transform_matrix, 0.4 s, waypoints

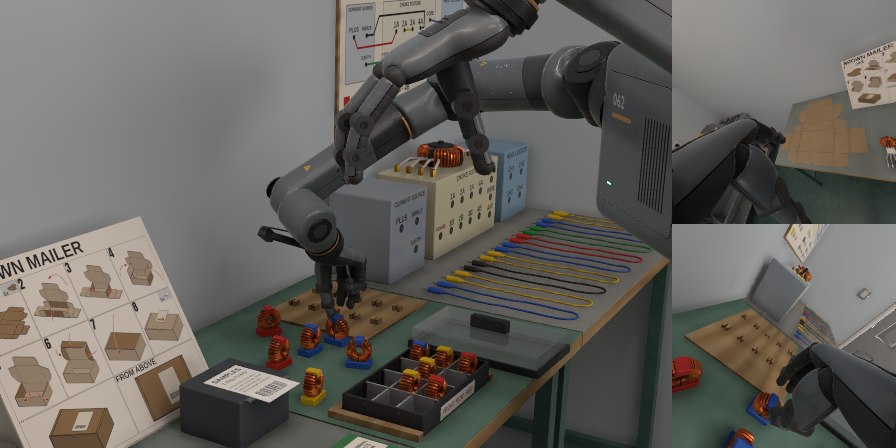R 434 -474 74, -6 -8 -100, -64 -76 10, 29, tips 17 24 124, 26 69 125, 6 70 125, -13 40 66. L 494 352 503, 0 0 -100, -100 0 0, 96, tips 17 13 122, 29 -106 123, 6 -107 125, -18 -107 121. Base. Camera 690 1203 687, -14 -95 -27, -99 14 1
right matrix: 0.767 -0.639 -0.061 0.434 -0.642 -0.763 -0.075 -0.474 0.001 0.097 -0.995 0.074; gripper: 0.029; thumb: 0.017 0.024 0.124; index: 0.026 0.069 0.125; middle: 0.006 0.070 0.125; ring: -0.013 0.040 0.066
left matrix: -0.001 -1.000 -0.001 0.494 -1.000 0.001 0.000 0.352 0.000 0.001 -1.000 0.503; gripper: 0.096; thumb: 0.017 0.013 0.122; index: 0.029 -0.106 0.123; middle: 0.006 -0.107 0.125; ring: -0.018 -0.107 0.121
base: 0.000 0.000 0.000

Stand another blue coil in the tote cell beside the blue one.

right matrix: 0.767 -0.640 -0.058 0.434 -0.642 -0.763 -0.077 -0.475 0.005 0.096 -0.995 0.070; gripper: 0.027; thumb: 0.017 0.027 0.124; index: 0.025 0.066 0.125; middle: 0.006 0.067 0.125
left matrix: 0.000 -1.000 -0.001 0.494 -1.000 0.000 0.000 0.352 0.000 0.001 -1.000 0.503
base: 0.000 0.000 0.001
